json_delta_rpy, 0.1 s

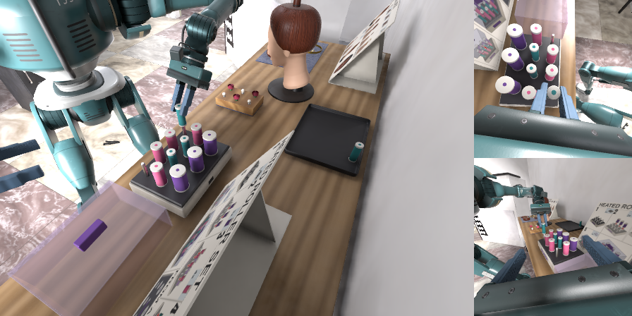R 424 -114 216, -6 99 -9, 98 8 21, 110. L 348 207 154, 21 -54 -82, -93 -36 0, 22. Base. Camera 897 31 550, -57 38 -73, 55 83 0

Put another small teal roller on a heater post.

{"left": {"position": {"x": -0.2, "y": 0.0, "z": -2.8}, "grip": 0.13}}
